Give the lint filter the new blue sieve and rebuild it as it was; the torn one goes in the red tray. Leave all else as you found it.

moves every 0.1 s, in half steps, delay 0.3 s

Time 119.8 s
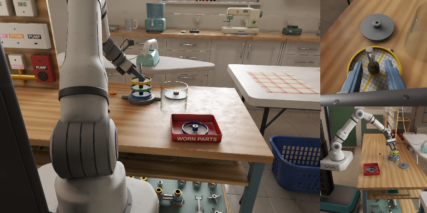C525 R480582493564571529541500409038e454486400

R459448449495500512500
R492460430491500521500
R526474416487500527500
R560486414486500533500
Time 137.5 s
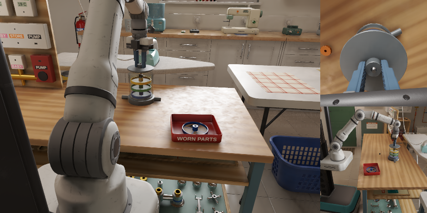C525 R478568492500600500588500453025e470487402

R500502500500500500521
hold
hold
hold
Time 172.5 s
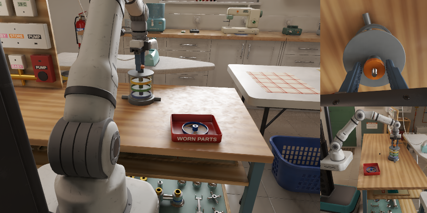C525 R478570492500600500519500598042e470488402

R502500499499384498500
R500500500499384498500
R500500500499384498500
R500500500500384500500
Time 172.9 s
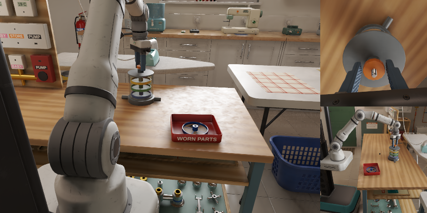C525 R478570492500600500442500581042e470488402

R500498500500384500500
R500498500500382500500
R500500500500382500500
R499500498500408500500
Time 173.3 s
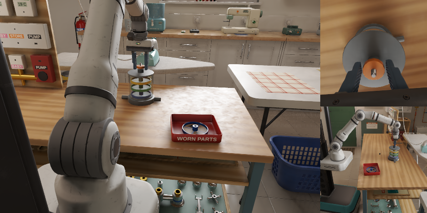C525 R478570492500600500400500504042e470488402

R499500498500452500500
hold
R500500500
R500500500499500498460
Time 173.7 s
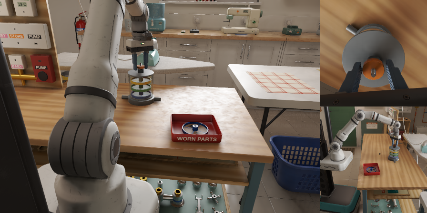C525 R478570492499600500419499441042e470488402

R500498500500500500460
R500500500500500500460
R502500499500500500464
hold
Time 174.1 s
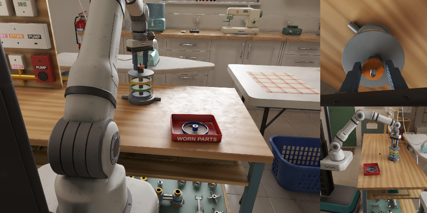C525 R478570492500600500423500436042e470488402

hold
R499500498500524500500
R499500498500564500500
R499500498500596500500
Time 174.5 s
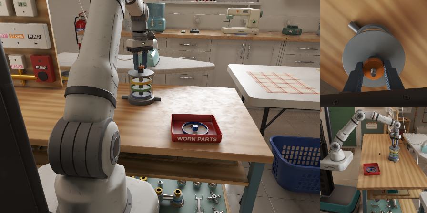C525 R478570492500600500423500436034e470488402

R499500498500608500500
R499500498500612500500
R499500498500612500500
R499500498500612500500
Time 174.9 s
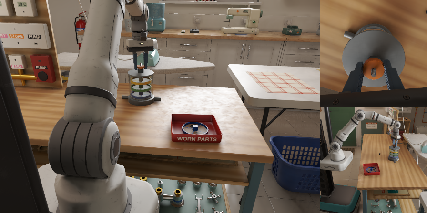C525 R478570492500600500403500477034e470488402

R499500498501610502500
R499500498501610502500
R499500498501612502500
R499500498501612502500
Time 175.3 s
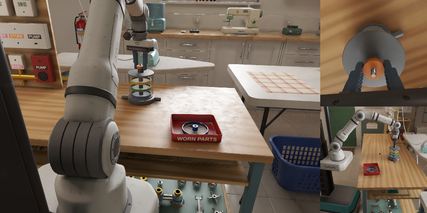C525 R478570492500600500414500551034e470488402

R499500498501610502500
R499500498503610501500
R499500498503612501500
R499500498503590501500
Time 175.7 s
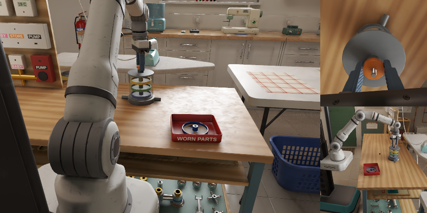C525 R478570492500600499482501598034e470488402

R499500498500550500500
hold
hold
hold
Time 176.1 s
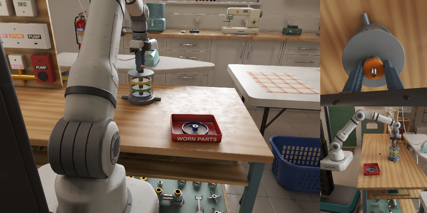C525 R478570492500600500537500593034e470488402

R499500498500504500512
hold
hold
R500498500
hold
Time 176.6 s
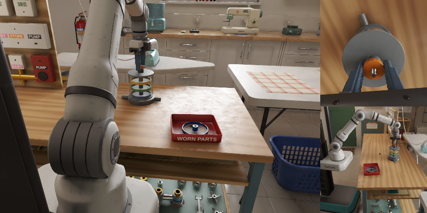C525 R478570492500600500539500592039e470488402

hold
hold
R500474500
R499446498500502500488
R497424495
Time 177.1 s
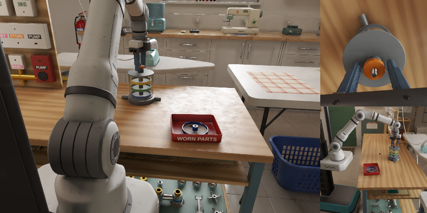C525 R478570492500600500540500591046e470488402

R490428490500502500500
R473452474500504500500
R456486455500504500500
R440520439500506500500
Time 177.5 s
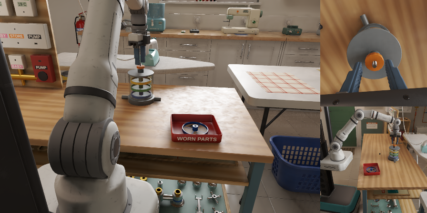C525 R478561491500600500541500591035e469486400

R433542434500508500500
R431556435500510500500
R435564437501510502500
R439570440499512503500
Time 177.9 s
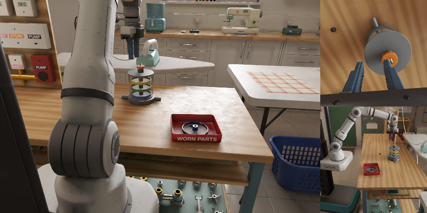C525 R470557484500600500544500590034e466480392

R442576442498512501500
R445580448500510500500
R451588454500510500500
R461594462500508500500
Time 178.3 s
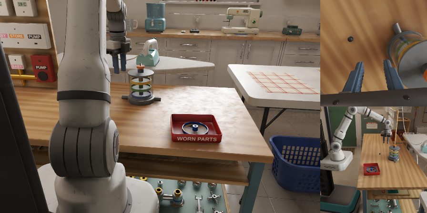C525 R457569470500600500550500586034e461475384

R472596472498508501500
R483582484
R492560493501504502500
R499532498
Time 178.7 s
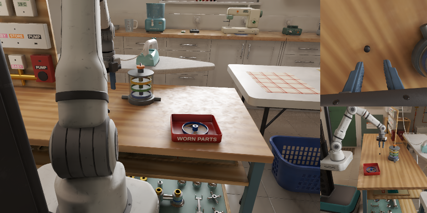C525 R447587460501600500556500583034e457475384

hold
R500500500
hold
hold
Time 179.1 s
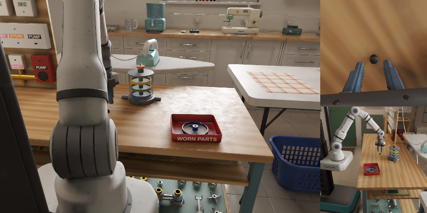C525 R445600458500600500559500581034e456479390

R500516500
R500532500
R500540500
R500532500
R500518500
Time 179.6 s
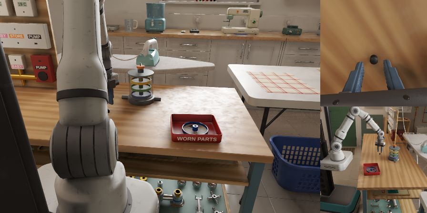C525 R445601458500600500559500581034e455479390

hold
hold
R500498500500500500466
hold
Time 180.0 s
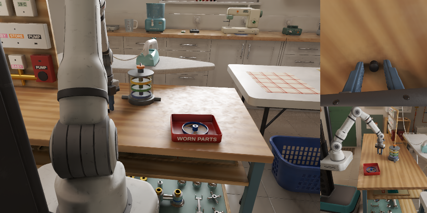C525 R445608458500600500559500581034e455482394

hold
hold
hold
hold
hold
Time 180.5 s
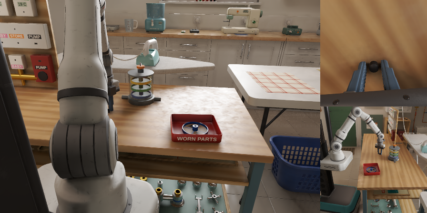C525 R445608458500600500559500581021e455482394

hold
R500468500
R504432503
R513402511
R526396523
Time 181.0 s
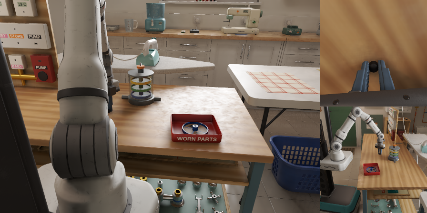C525 R445607458500600500559500581015e455482394

R539398540
R551406550
R560414557
R564422561
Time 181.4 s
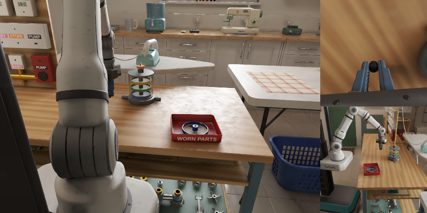C525 R448588462500600500559500581015e457477386

R568428564
R570434567
R572438571
R571448569
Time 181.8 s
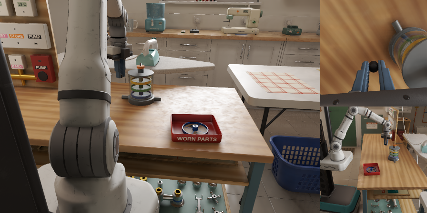C525 R460571474499600500559500581015e462477387

R560472557
R542494541
R520504521
R506502508
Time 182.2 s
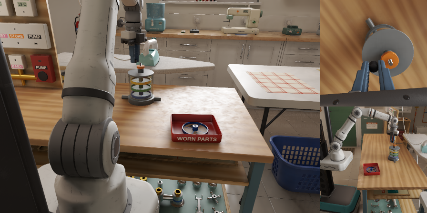C525 R474560488499600500559501581015e467482395

hold
hold
hold
R500510500
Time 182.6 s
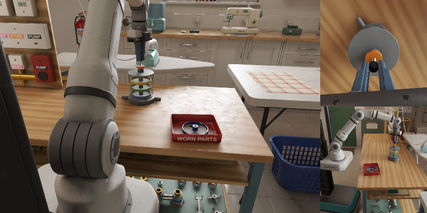C525 R478560492500600500559500581015e470486400

R502522499
R502530499
R500530500
R499528498
R499536498
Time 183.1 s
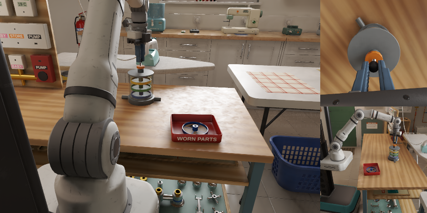C525 R479563492500600500559500581015e470487401

R499538498
hold
hold
hold
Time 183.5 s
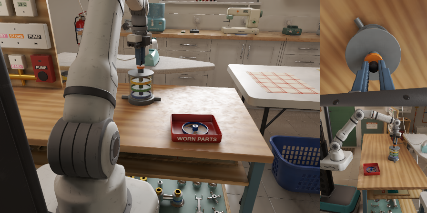C525 R479565492500600502559499581016e470487401

R499510498
R499498498
R499496498
hold
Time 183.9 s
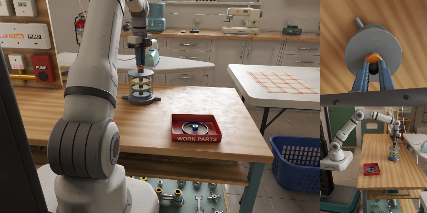C525 R479566492500600501559499581015e470487401

hold
R499496498499500498515
hold
hold
hold
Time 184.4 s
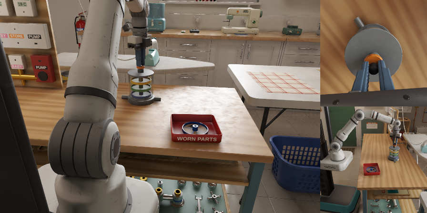C525 R479566492500600500559500581015e470487401

hold
hold
R500484500500500500540
R500458500
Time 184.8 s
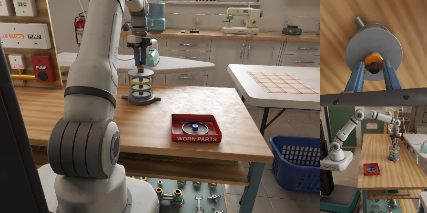C525 R478565492500600500559500581030e470487401

R500428500
R499408498
R501410497
R501430497
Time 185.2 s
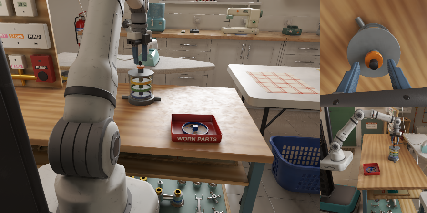C525 R478558492500600500559500581057e470486400

R500458500
hold
hold
hold
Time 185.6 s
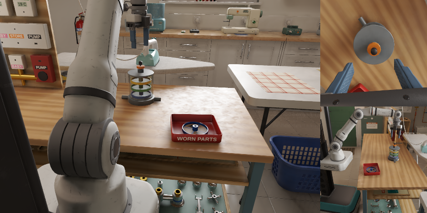C525 R479543492500600500559500581070e469485399

hold
hold
hold
hold
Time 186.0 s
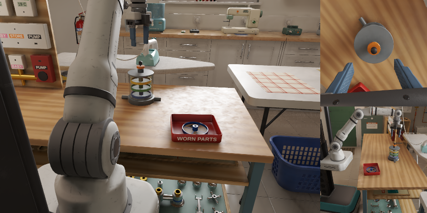C525 R478543492500600500559500581070e469485399

hold
hold
hold
hold
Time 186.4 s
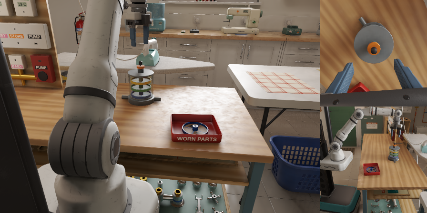C525 R478543492500600500559500581070e469485399

done
